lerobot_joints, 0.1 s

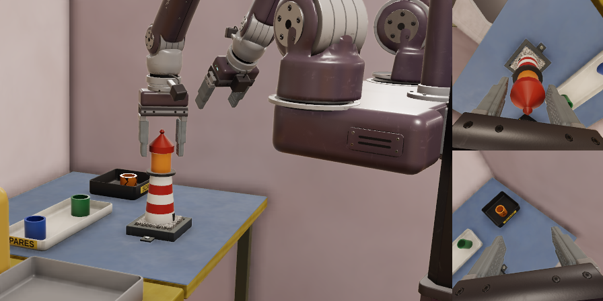R joints -8 4 54 100 57 -24 151, 490 -207 258, 60 -26 -76, -41 -91 0, 78. L joints -24 41 29 72 0 38 -19, 483 0 176, 1 0 -100, 68 73 0, 64. Torso joints 846. Base. Camera -335 1033 467, 53 -82 -21, -84 -55 5
{"right_j1.pos": -7.9, "right_j2.pos": 3.6, "right_j3.pos": 53.7, "right_j4.pos": 100.2, "right_j5.pos": 57.2, "right_j6.pos": -24.1, "right_j7.pos": 150.6, "right_grip.pos": 83, "left_j1.pos": -24.1, "left_j2.pos": 41.0, "left_j3.pos": 29.1, "left_j4.pos": 71.6, "left_j5.pos": 0.2, "left_j6.pos": 37.8, "left_j7.pos": -19.2, "left_grip.pos": 68, "t1.pos": 846.4, "forward.pos": 0.0, "left.pos": 0.0, "turn_left.pos": 0.0}

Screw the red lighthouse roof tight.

{"right_j1.pos": -7.9, "right_j2.pos": 3.6, "right_j3.pos": 53.7, "right_j4.pos": 100.2, "right_j5.pos": 57.2, "right_j6.pos": -24.1, "right_j7.pos": 150.6, "right_grip.pos": 83, "left_j1.pos": -24.1, "left_j2.pos": 41.1, "left_j3.pos": 29.0, "left_j4.pos": 71.5, "left_j5.pos": -0.1, "left_j6.pos": 38.0, "left_j7.pos": 8.0, "left_grip.pos": 68, "t1.pos": 846.4, "forward.pos": 0.0, "left.pos": 0.0, "turn_left.pos": 0.0}
